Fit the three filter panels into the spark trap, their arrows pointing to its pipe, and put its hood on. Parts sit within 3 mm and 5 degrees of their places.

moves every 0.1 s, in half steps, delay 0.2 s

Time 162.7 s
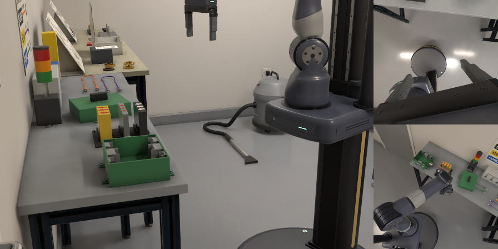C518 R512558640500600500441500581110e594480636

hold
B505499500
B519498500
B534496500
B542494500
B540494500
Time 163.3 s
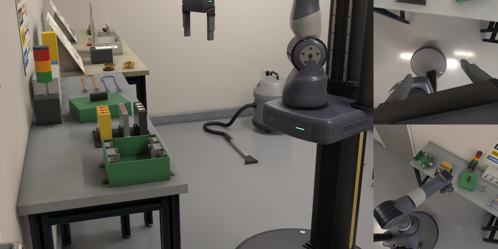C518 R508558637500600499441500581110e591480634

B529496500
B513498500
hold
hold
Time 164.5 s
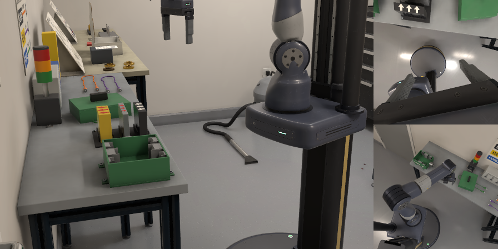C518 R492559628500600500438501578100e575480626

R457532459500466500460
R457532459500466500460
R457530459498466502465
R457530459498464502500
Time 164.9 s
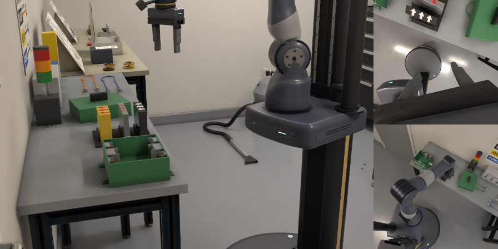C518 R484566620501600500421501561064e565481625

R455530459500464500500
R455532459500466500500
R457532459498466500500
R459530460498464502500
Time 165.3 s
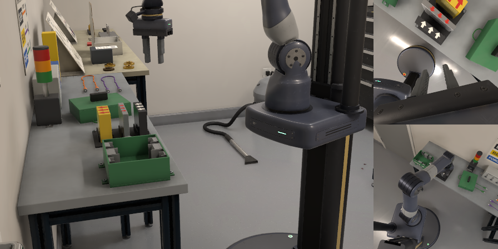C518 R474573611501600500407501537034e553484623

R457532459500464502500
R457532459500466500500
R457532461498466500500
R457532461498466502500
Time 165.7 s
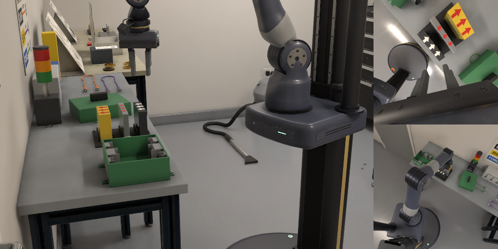C518 R464580601500600500401500511034e542489618

R459538460500466502500
R462544464500468500500
R471546474500478500500
R486540486498488502500
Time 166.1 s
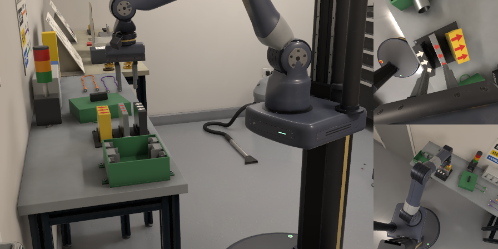C518 R455588592500600500401500485034e531496613

R495522495
R500506500
R502500502500500500500
hold
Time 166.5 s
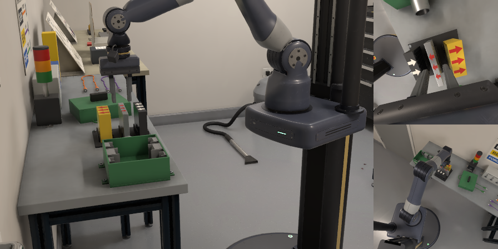C518 R451595589500600499403500476034e525500611

R502500502
R502514502
R503528504
R502538502
R502540502
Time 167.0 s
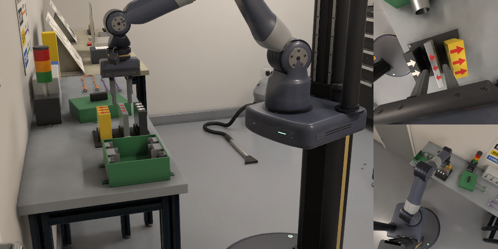C518 R452598589500600499403500476034e525501611

R502534502
R502526502
R502514502
hold
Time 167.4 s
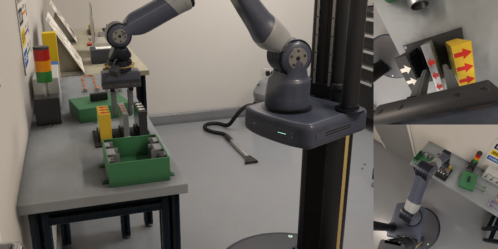C518 R452606589500600499403500476034e522503610

hold
R502498500502500500466
hold
R502498500500500500500
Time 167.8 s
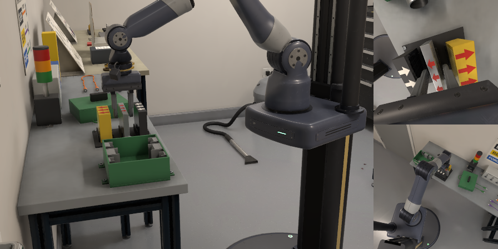C518 R452607590500600500403500476034e521504610

hold
hold
hold
hold
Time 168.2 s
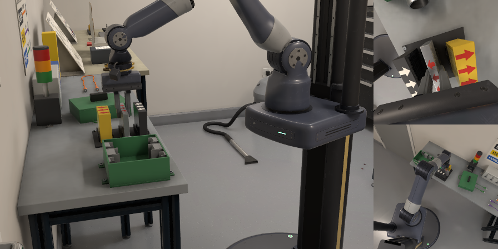C518 R452607589500600500403500477016e521504609

hold
hold
hold
R503498504
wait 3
R500472500
R502442500
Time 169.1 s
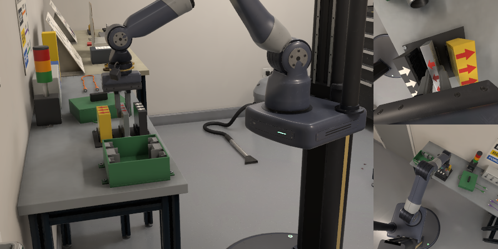C518 R452607590500600500403500476016e521504610

R504414499
R503402493500496500500
R506408475500484500500
R511428456500472500500
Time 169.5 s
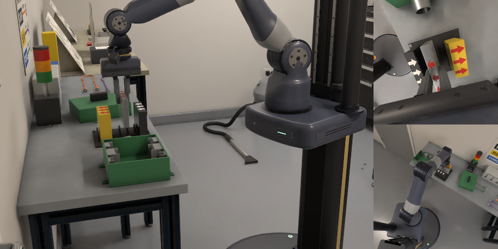C518 R452593589500600500403500476016e525500611

R513460443500466500500
R514484439500464500500
R514496439500464500500
R514498441498462500500
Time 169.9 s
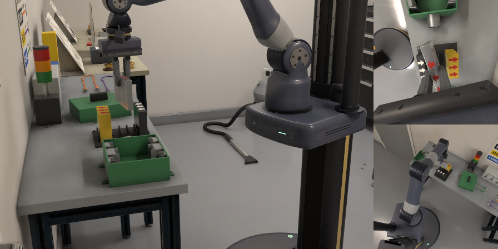C518 R454581579500600500410500456016e530497608

R514500441498462500500
R514498439500464500500
R514498439500464500500
R514498439500462500500
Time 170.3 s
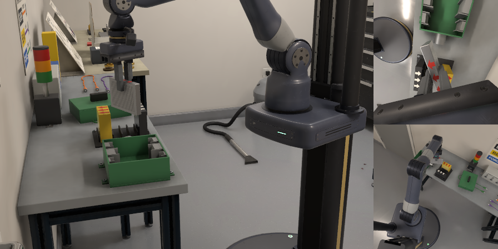C518 R457581565500600500427500432016e530499602

R514498439500462500500
R514498439498464500500
R514496441498464500500
R514496441500462500500
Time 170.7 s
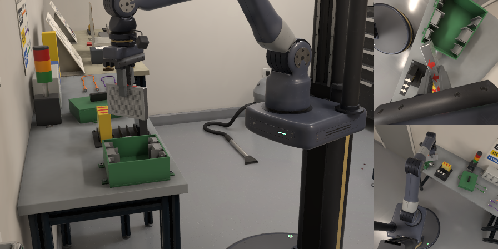C518 R460581551500600500449501414016e530502596

R514498439500462500500
R514498439498464500500
R514496441498464500500
R514498441500464500500
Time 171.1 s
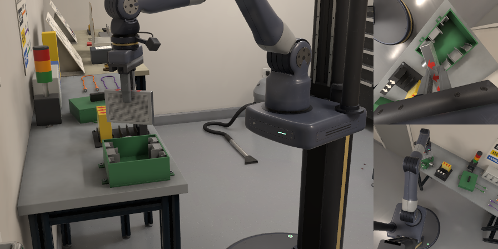C518 R463581538500600500475500403016e529506589

R514498439500462500500
R514500441500464500500
R515512443498464500500
R511530447498468500500
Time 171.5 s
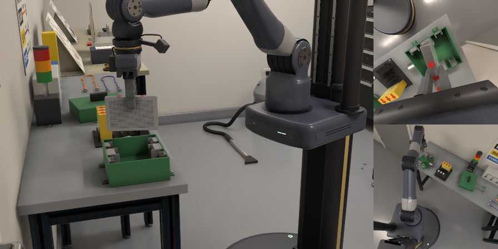C518 R466581524500600500504500400016e529511581

R507542468500480500500
R504544487500492500500
R502526500498498500500
hold
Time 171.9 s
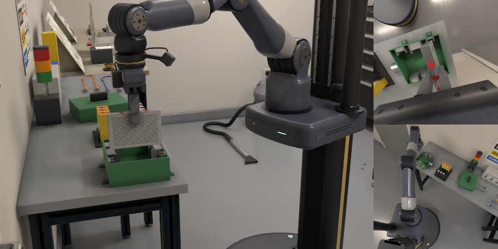C518 R468589514500600500523500403016e528518574

hold
hold
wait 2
R501506504
R503514504
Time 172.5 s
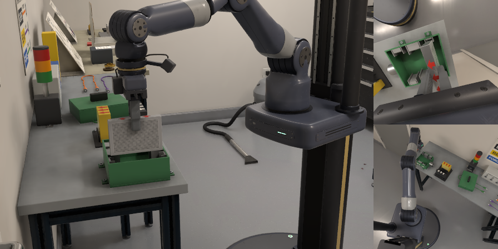C518 R469591514500600500523499403016e528519574

R503518504502500500500
R501520504
R500526502
R500532502
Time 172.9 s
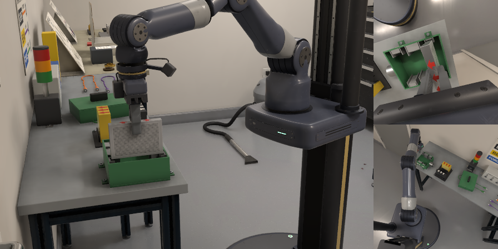C518 R469594515501600500523500403016e527519573

R502538502
R503538504
R500534502
R500526502
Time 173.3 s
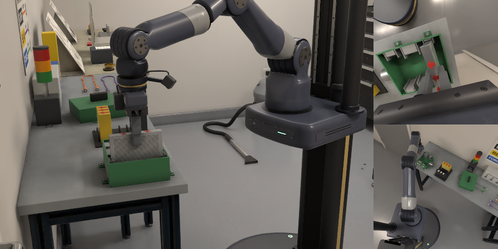C518 R469601515501600501523500403016e526521572

R500514502
hold
hold
R500502502500500500510
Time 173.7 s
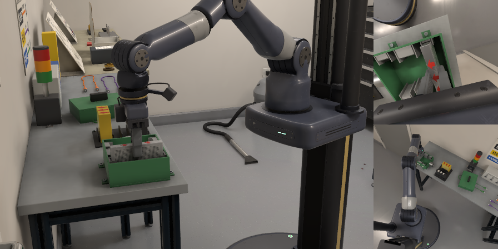C518 R469607515501600500523500403016e526523572

hold
hold
hold
R502482502
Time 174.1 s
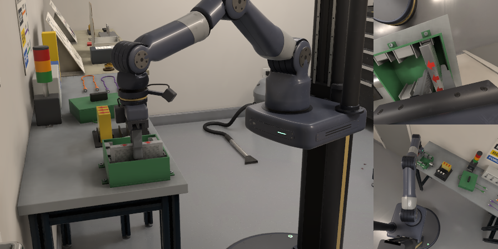C518 R469608515501600501523500403026e525523571

R500458502
R498440512498506500500
R491432530498516500500
R483446545500526500526
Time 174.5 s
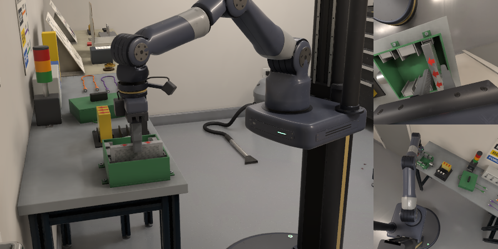C518 R469602515500600500523500403026e526522572

R479472554500532500500
R477492559500536500500
R476496561500538500500
R476498561500536500500
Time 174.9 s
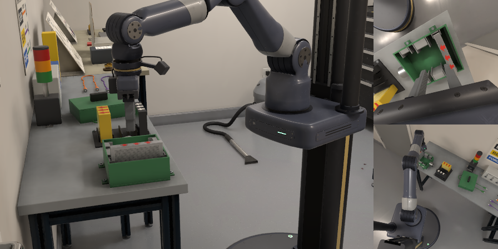C518 R465593525500600500502500400044e527515578

R478496561500536500500
R478498561500538500500
R476498561500538500500
R476496561500536500500
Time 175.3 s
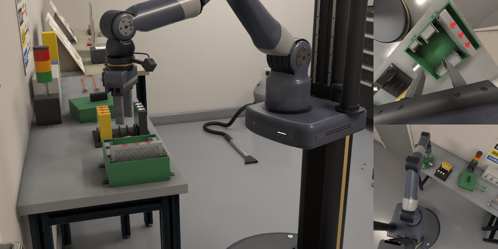C518 R459593537500600500474500403052e525512585

R478498561502536500500
R478498561502536500500
R476498563500536500500
R476496561500536500500
